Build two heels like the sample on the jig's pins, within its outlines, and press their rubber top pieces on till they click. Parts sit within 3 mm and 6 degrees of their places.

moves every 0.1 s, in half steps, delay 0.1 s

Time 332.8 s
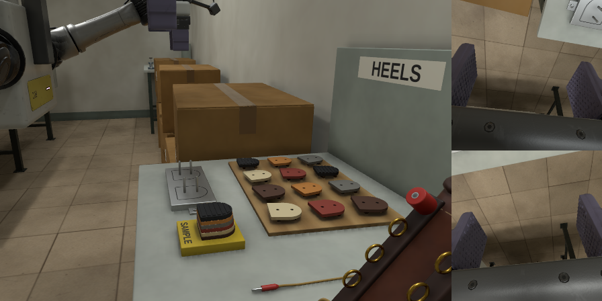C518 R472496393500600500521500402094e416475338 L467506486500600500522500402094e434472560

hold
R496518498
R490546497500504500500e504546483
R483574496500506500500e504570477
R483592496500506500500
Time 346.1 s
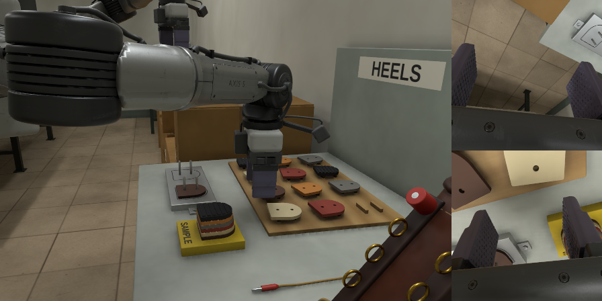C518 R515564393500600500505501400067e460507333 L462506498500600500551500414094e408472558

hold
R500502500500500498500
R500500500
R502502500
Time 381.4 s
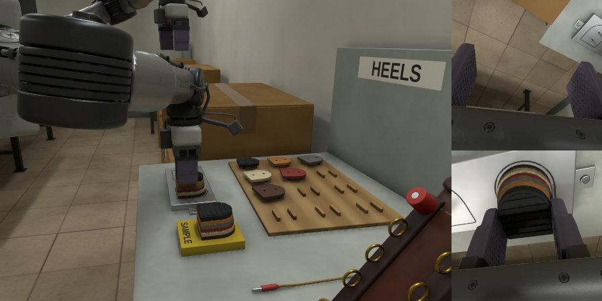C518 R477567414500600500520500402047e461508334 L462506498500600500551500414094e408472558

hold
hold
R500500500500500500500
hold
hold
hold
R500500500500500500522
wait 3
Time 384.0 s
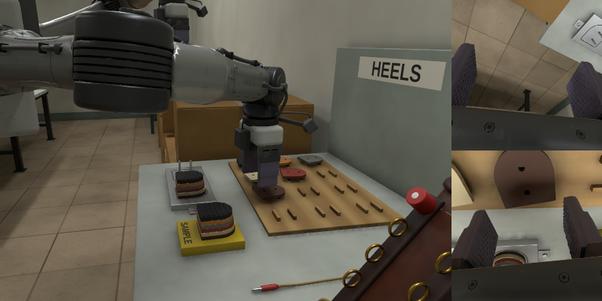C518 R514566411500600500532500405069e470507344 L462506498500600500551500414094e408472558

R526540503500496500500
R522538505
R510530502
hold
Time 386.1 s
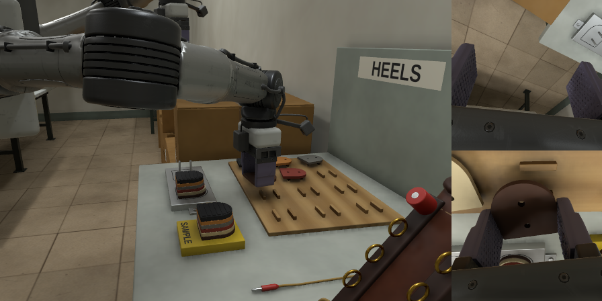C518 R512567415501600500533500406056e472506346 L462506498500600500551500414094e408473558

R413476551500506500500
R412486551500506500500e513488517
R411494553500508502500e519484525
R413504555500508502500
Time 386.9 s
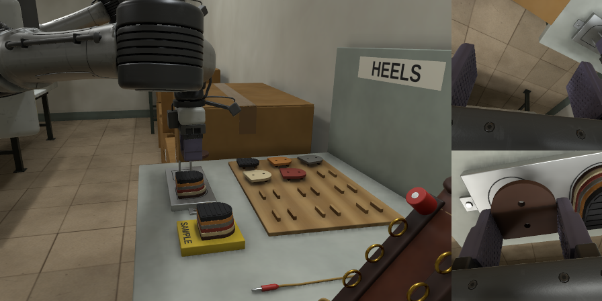C518 R476563437501600500523500403056e479503356 L462506498500600500551500414094e408472558

R489506506500502500500
hold
hold
hold
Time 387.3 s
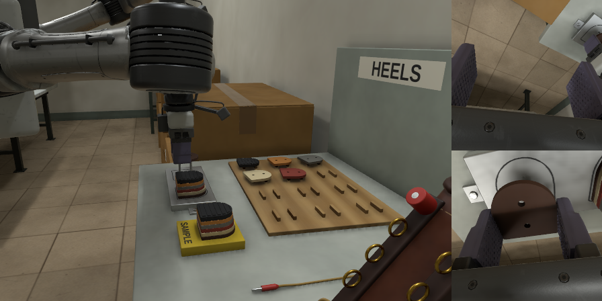C518 R472565439500600500521500402056e481504359 L462506498500600500551500414094e408472558

R500502500
R500504500
R500506500500502500500
R500510500
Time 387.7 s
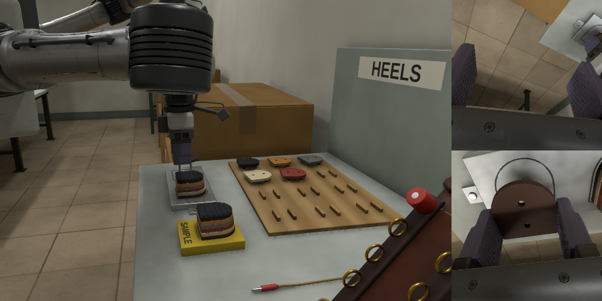C518 R472566439500600500521500402056e481504359 L462506498500600500551500414094e408472558

R500512500
R500512500
R500510500
R500510500
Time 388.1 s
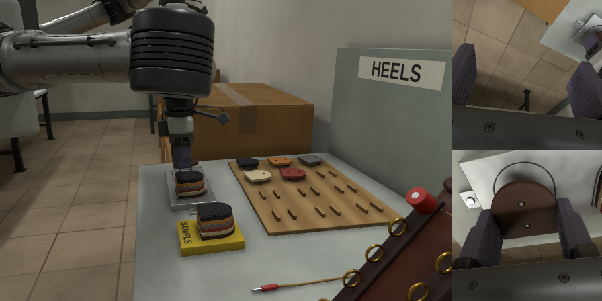C518 R472568439500600500520500402056e481505359 L462506498500600500551500414094e408472558

R500512500
R500512500
R500512500
R500512500
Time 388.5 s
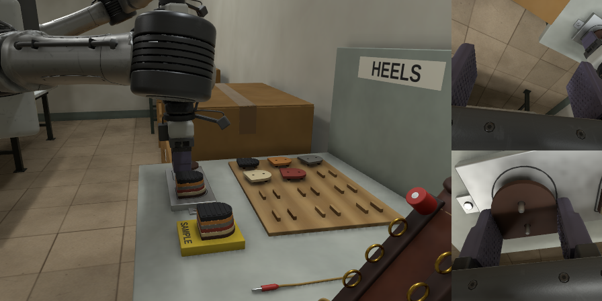C518 R472571439500600500520500402056e481506360 L462506498500600500551500414094e408472558

R500512500
R500512500
R500512500
R500510500
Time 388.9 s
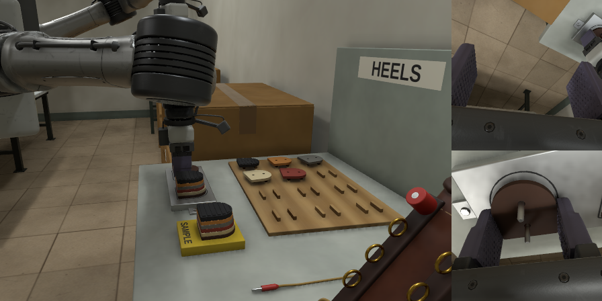C518 R472573439500600500520500402056e481507360 L462506498500600500551500414094e408472558

R500510500
R500508500
hold
hold
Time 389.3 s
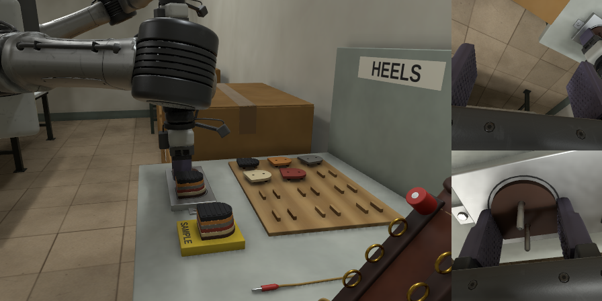C518 R472575439500600500520500402056e481508360 L462506498500600500551500414094e408472558

R500500500500500500511
hold
hold
hold
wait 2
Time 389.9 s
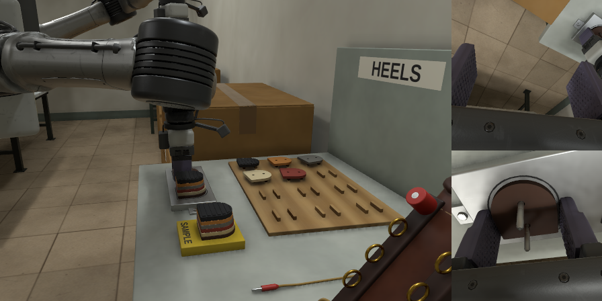C518 R472575439500600500520500402067e481508360 L462506498500600500551500414094e408472558

R504490501e500486500
R508462500
R525440497500498500500
R553438493500496500500
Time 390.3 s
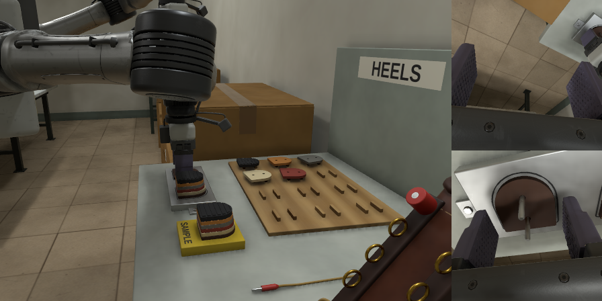C518 R473570439500600500520500402067e481506360 L462506498500600500551500414094e408472558

R578450490500494500500
R593472487500492500500
R599494486500492500500
R601512487500492500500
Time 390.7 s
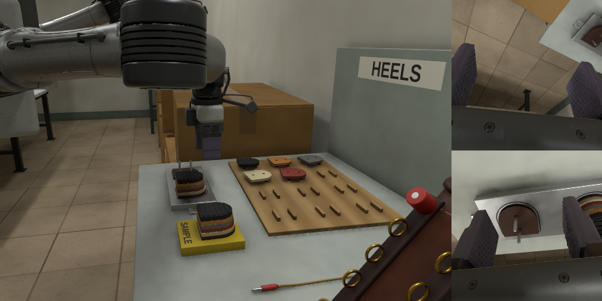C518 R490561437500600500525500403067e479503357 L462506498500600500551500414094e408472558

R594522489500492500500e508502512
R582526491498494500500
R563522493498494498500
R531514496
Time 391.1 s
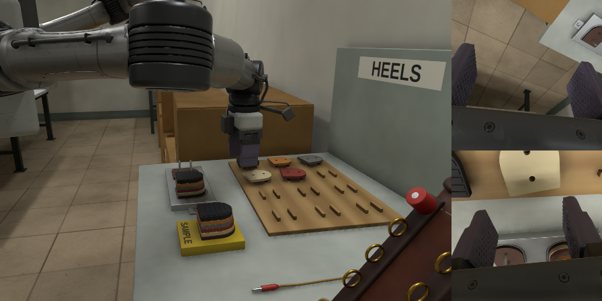C518 R509565434499600500530500405067e480503359 L462506498500600500551500414094e408472558

hold
R500502500
hold
R504508501
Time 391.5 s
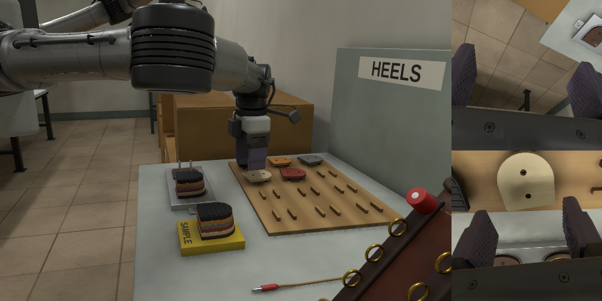C518 R511566434500600500531500405067e481504360 L462506498500600500551500414094e408472558

R510526500
R515540499
R512536501
R506524501
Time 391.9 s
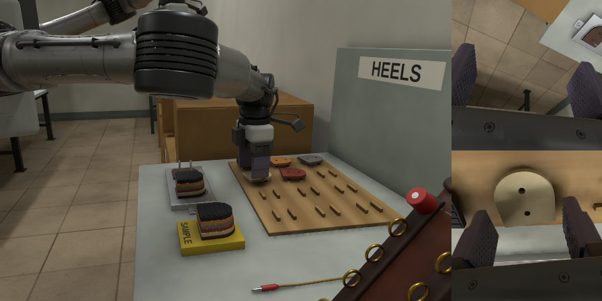C518 R514572434500600500531500405067e482506361 L462506498500600500551500414094e408472558

R504512501
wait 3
R500500500500500500460
R500500500500500500460
R500500500500500500460
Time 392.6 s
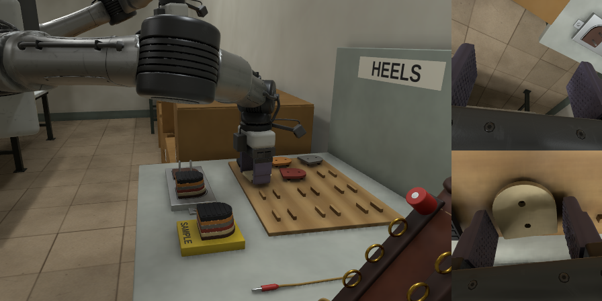C518 R514574434500600500531500405067e482507362 L462506498500600500551500414094e408472558

hold
R500500500500500500460
R500500500500500500490
R500500500500500500490
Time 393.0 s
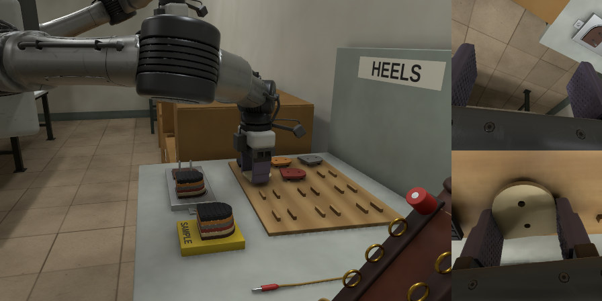C518 R514574434500600500531500405054e482507362 L462506498500600500551500414094e408472558

R500500500500500500490
R494490501
R481466502
R462446504
R435444507500504500500e489476483
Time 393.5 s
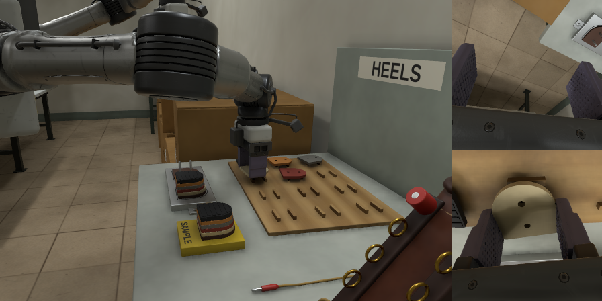C518 R512570434500600500531500405054e482506361 L462506498500600500551500414094e408472558

R414454510500506502500e488480479
R401470512500508502500e491484486
R397484513500508502500
R397498513500506500500
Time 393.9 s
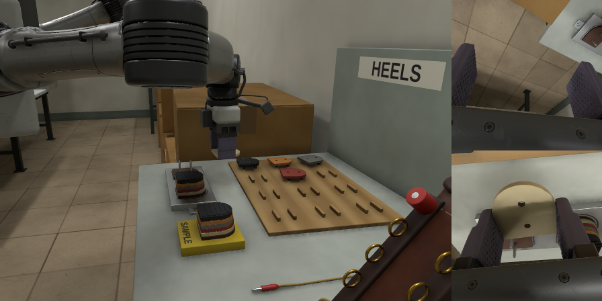C518 R493561436500600500527500404054e479502357 L462506498500600500551500414094e408472558

R403510512500506500500
R416524511500508502500
R437526507502506502500
R469516504
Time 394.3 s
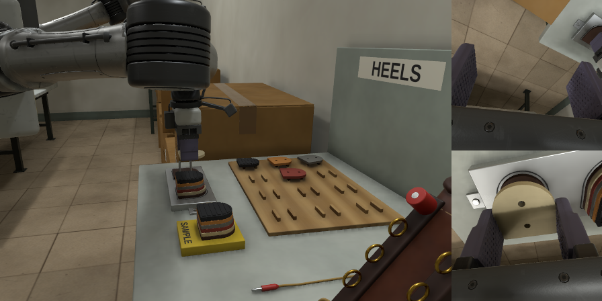C518 R474564439500600500522500402054e480503358 L462506498500600500551500414094e408472558

hold
hold
hold
hold
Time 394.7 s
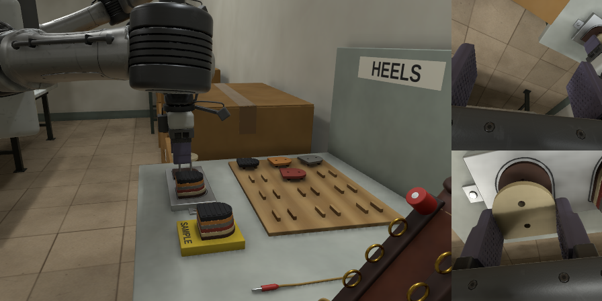C518 R472565439500600500521500402054e480504359 L462506498500600500551500414094e408472558

hold
R500500500500502500500
R502502500
R500506500
R500510500
R500512500
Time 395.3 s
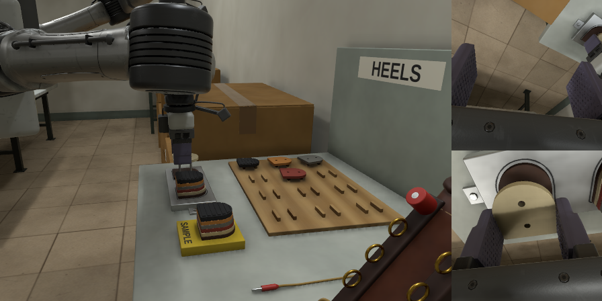C518 R472566439500600500520500402054e481504359 L462506498500600500551500414094e408472558

R500512500
R500512500
R500512500
R500512500
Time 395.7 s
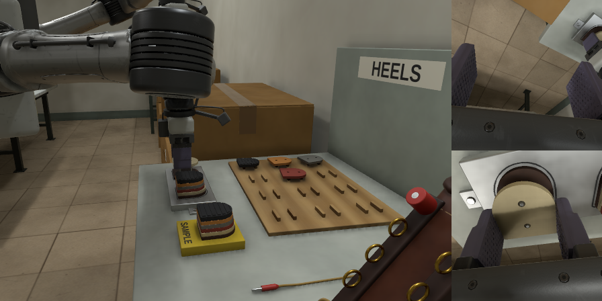C518 R472568439500600500520500402054e481505359 L462506498500600500551500414094e408472558

R500512500
R500510500
R500510500
R500512500
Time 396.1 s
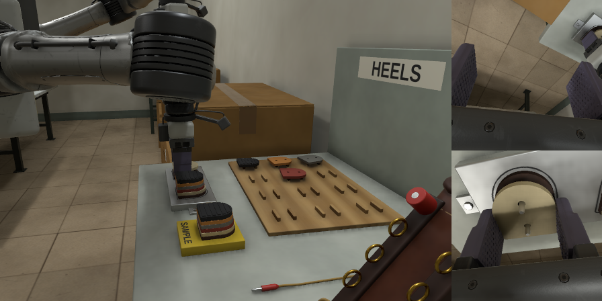C518 R472571439500600500520500402054e481506360 L462506498500600500551500414094e408472558

R500512500
R500510500
R500506500
hold
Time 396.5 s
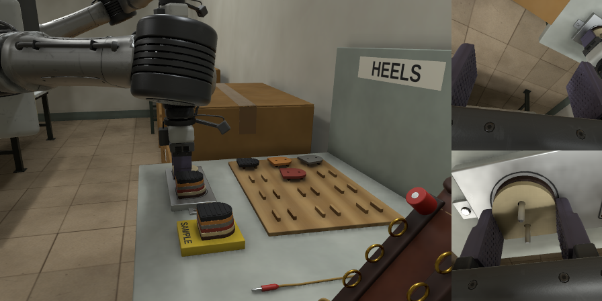C518 R472573439500600500520500402054e481507360 L462506498500600500551500414094e408472558

hold
R500500500500500500510
hold
hold
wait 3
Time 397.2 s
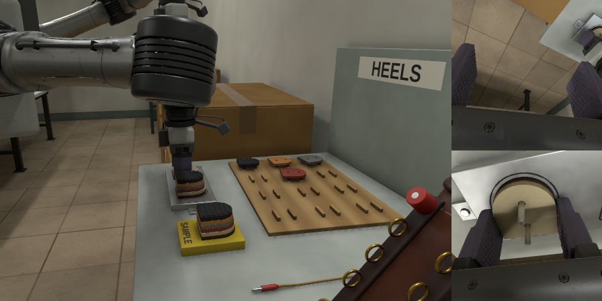C518 R472573439500600500520500402061e481508360 L462506498500600500551500414094e408472558

R502496500
R515470499e497480497
R531442498
R564440499500506500500
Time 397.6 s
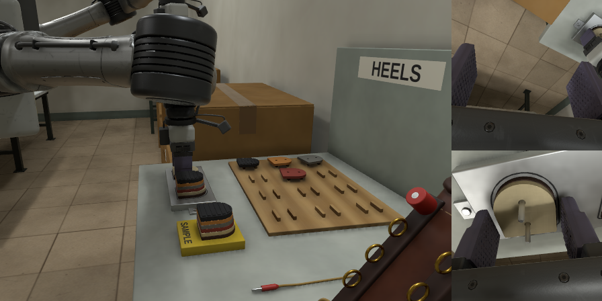C518 R473571439500600500520500402064e481506360 L462506498500600500551500414094e408472558

R590454499498510500500
R606472500500510500500
R613488499500510500500
R615502498500510500500e512494523
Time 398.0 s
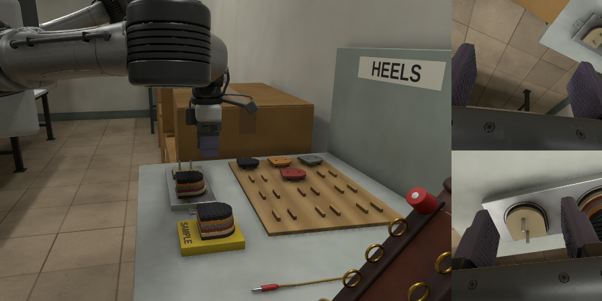C518 R490561439500600500515500401064e480502359 L462506498500600500551500414094e408472558

R613510497500510498500
R613516499500512498500
R611522499498512500500
R600524501498510500500
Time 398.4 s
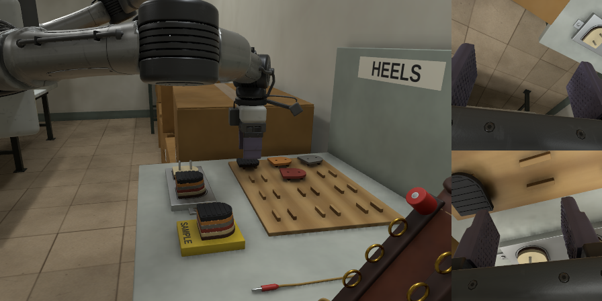C518 R514562438499600500507500400064e483502364 L462506498500600500551500414094e408472558

R582522501500510498500
R547514500
R516506499
hold
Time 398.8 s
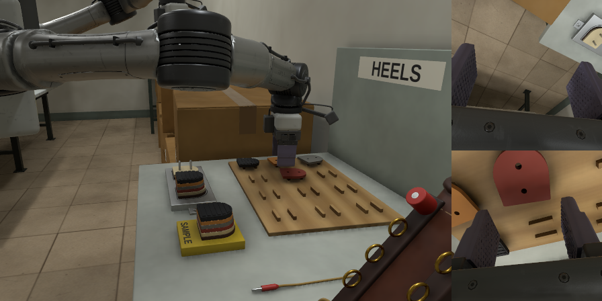C518 R531566438499600500500500400064e486505372 L462506498500600500551500414094e408472558

R500502500
hold
hold
R510522500
R522540501e508512520
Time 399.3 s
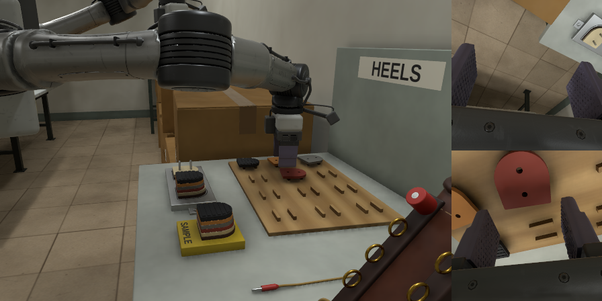C518 R532566438500600500501500400064e487505372 L462506498500600500551500414094e408472558

R520540502
R510528502
R502516498
R500506498
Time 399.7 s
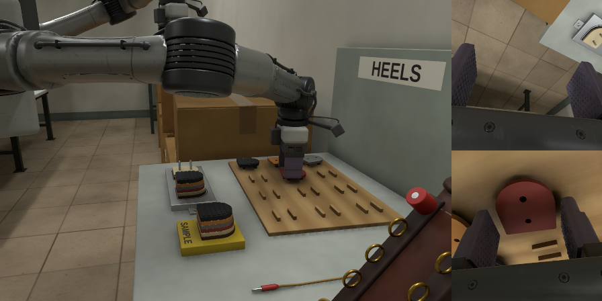C518 R535574439500600500501500400064e488507375 L462506498500600500551500414094e408472558

hold
hold
R500500500500500500460
R500500500500500500460
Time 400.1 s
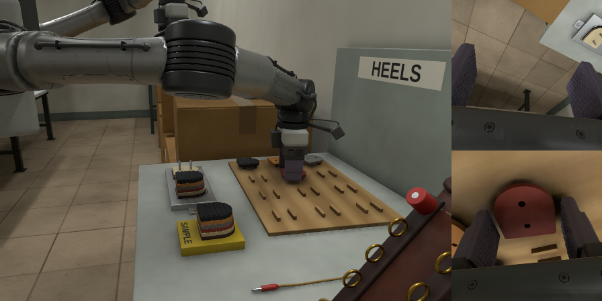C518 R535574438500600500501500400064e488508375 L462506498500600500551500414094e408472558

R500500500500500500460
R500500500500500500460
R500500500500500500460
R500500500500500500490
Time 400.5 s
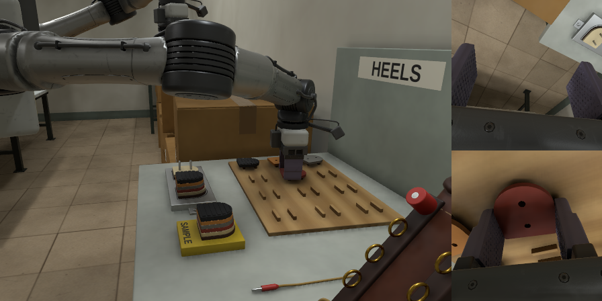C518 R535574438500600500501500400052e488508375 L462506498500600500551500414094e408472558

R498496500500500500490
R484476501500500500490
R465456501
R441452500500496500500
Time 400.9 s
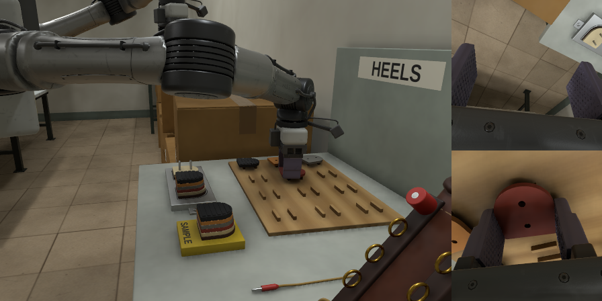C518 R534572438500600500501500400052e487507374 L462506498500600500551500414094e408472558

R418456501500494500500
R406466500500492502500e482478461
R402476502500490502500
R402484502500490502500
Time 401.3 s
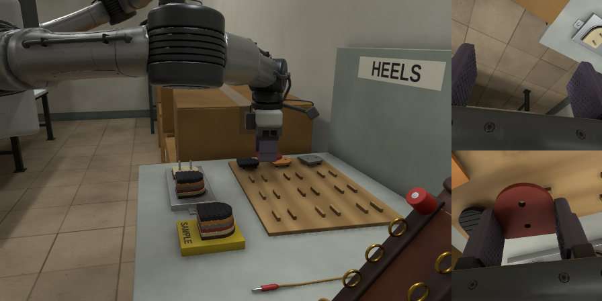C518 R518563439501600500505500400052e484503366 L462506498500600500551500414094e408472558

R402488502500490502500
R400494501500490502500
R398500501500492500500
R398508501500492500500
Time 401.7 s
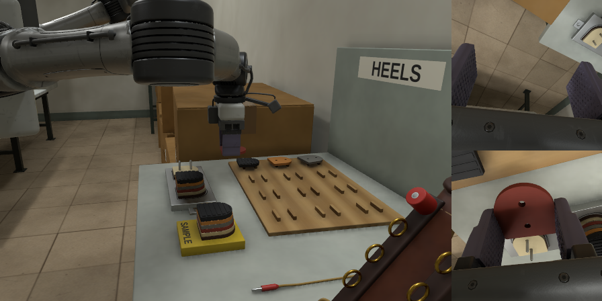C518 R497560439500600500512500401052e481502360 L462506498500600500551500414094e408472558

R402514502500490502500e499500496
R416520503500490502500e503500505
R432522502500492502500
R461516500500494500500
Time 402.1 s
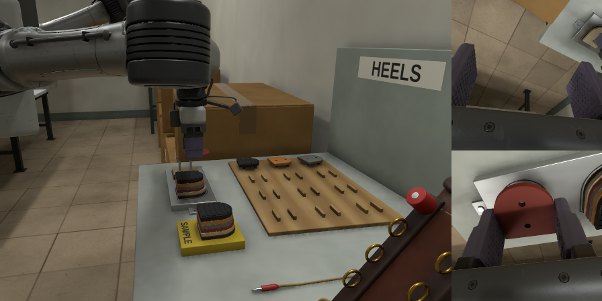C518 R477563439500600500518500402052e480502359 L462506498500600500551500414094e408472558

hold
hold
hold
hold
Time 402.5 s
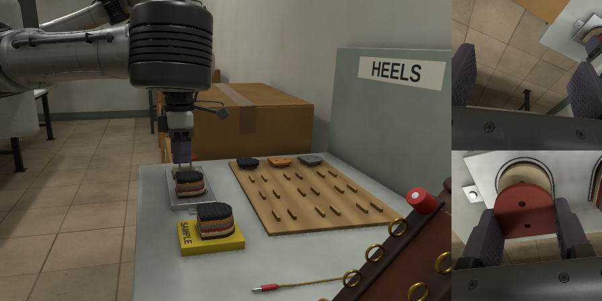C518 R472565439500600500521500402052e481503359 L462506498500600500551500414094e408472558

hold
R500502500
R500504500500502500500
R500506500
R500510500
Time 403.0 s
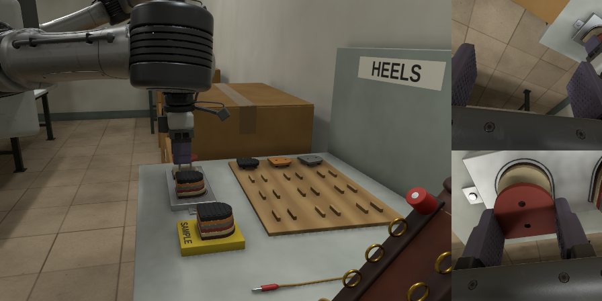C518 R472566439500600500520500402052e481503359 L462506498500600500551500414094e408472558

R500512500
R500512500
R500510500
R500510500
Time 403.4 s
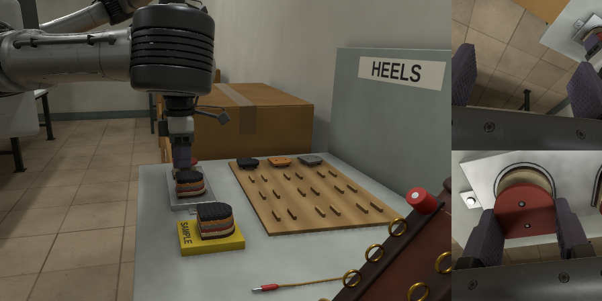C518 R472568439500600500520500402052e481504360 L462506498500600500551500414094e408472558

R500512500
R500512500
R500512500
R500510500
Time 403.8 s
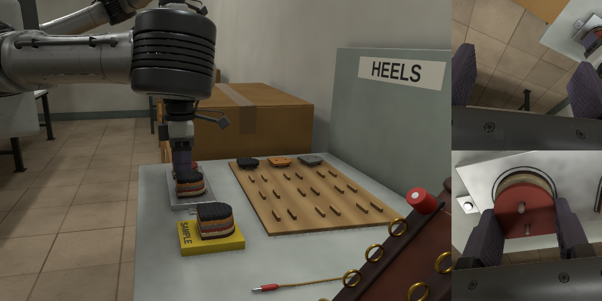C518 R472570439500600500520500402052e481506360 L462506498500600500551500414094e408472558

R500508500
hold
hold
R500500500500500500511
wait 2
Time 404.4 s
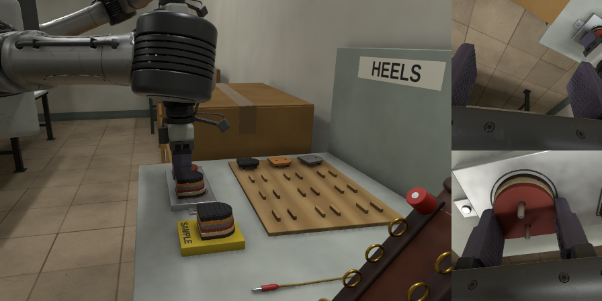C518 R472572439500600500520500402052e481506360 L462506498500600500551500414094e408472558

hold
hold
hold
hold
R509484504
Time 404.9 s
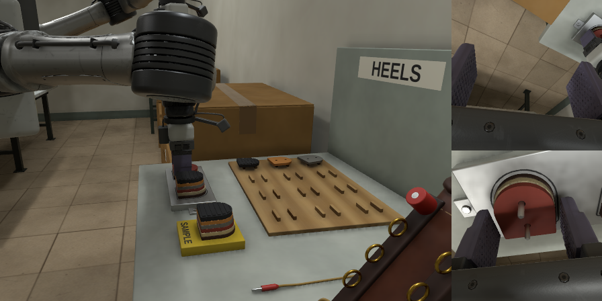C518 R472572439500600500520500402063e481506360 L462506498500600500551500414094e408472558

R523458509
R548448516500498500500
R575454522500494500500e506472518
R592470530500492500500
